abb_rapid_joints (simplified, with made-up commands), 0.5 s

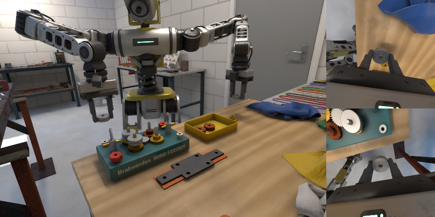R joints 108 36 -118 106 -80 70 34, 426 -147 112, 0 0 -100, 51 -86 0, 43. L joints 56 118 -79 138 85 -66 -37, 201 411 93, 0 1 -100, 87 50 0, 43. Torso joints 395. Base. Camera 1008 39 327, -95 3 -32, 5 100 -5
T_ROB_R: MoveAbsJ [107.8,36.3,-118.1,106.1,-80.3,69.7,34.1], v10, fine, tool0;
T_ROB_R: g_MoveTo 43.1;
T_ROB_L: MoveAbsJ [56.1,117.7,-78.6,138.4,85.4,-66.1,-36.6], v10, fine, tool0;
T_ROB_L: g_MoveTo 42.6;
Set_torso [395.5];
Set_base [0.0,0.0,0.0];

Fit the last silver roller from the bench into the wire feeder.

T_ROB_R: MoveAbsJ [107.9,36.3,-118.1,106.2,-80.3,69.7,34.1], v10, fine, tool0;
T_ROB_R: g_MoveTo 33.2;
T_ROB_L: MoveAbsJ [56.8,93.7,-62.8,139.1,86.7,-84.6,-33.5], v300, fine, tool0;
T_ROB_L: g_MoveTo 32.5;
Set_base [0.1,0.0,0.0];
